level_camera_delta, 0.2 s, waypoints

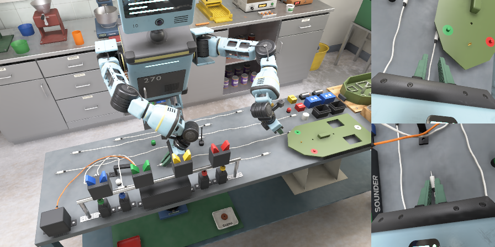R -122 937 723, -60 78 -17, -28 0 96, 9. L 437 904 890, 59 79 18, 30 -1 -95, 24. Base. Camera 952, -2 69 72, 100 3 0

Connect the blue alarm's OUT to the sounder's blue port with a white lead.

R499499500500500500491 L500500500 B500500500
